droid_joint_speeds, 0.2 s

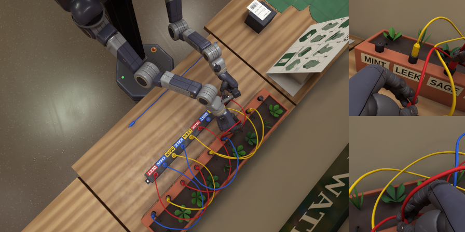R joints -6 69 -17 39 5 -55 65, 794 -49 992, 37 51 -78, 83 -55 3, 2, tips 16 39 123, 24 52 125, 7 59 126, -10 42 56, -22 41 51. L joints -23 39 10 78 -10 -57 63, 680 21 935, 44 -60 -67, -82 -57 -3, 2, tips 18 -39 123, 25 -54 126, 7 -58 126, -10 -42 56, -22 -41 51. Torso joints 534. Base. Camera 690 -379 1932, -13 16 -98, 71 70 2

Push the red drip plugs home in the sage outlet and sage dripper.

[0.01, 0.09, 0.02, 0.06, 0.02, -0.14, -0.03, 1.00, -0.006, -0.014, 0.018, 0.001, 0.005, 0.006, 0.001, 0.008, 0.006, -0.004, 0.006, -0.002, 0.000, 0.000, 0.000, 0.01, 0.08, 0.00, 0.09, 0.01, -0.17, -0.04, 1.00, -0.003, 0.007, 0.013, 0.003, -0.012, 0.005, -0.001, -0.009, 0.004, -0.001, -0.005, 0.000, 0.000, 0.000, 0.000, 0.001, 0.000, 0.000, 0.00]
